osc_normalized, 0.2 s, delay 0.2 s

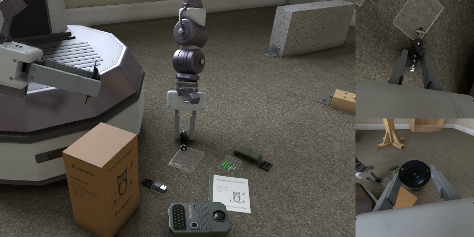R 426 31 348, 35 88 -31, 92 -26 30, 69. L 211 333 4, 36 -22 -91, -52 -85 0, 32. Camera 873 -87 580, -72 43 -54, 49 87 5

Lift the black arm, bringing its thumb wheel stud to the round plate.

[0.000, 0.000, 0.000, 0.000, 0.000, 0.000, -0.21, 0.000, 0.000, 0.000, 0.000, 0.000, 0.000, 0.59]
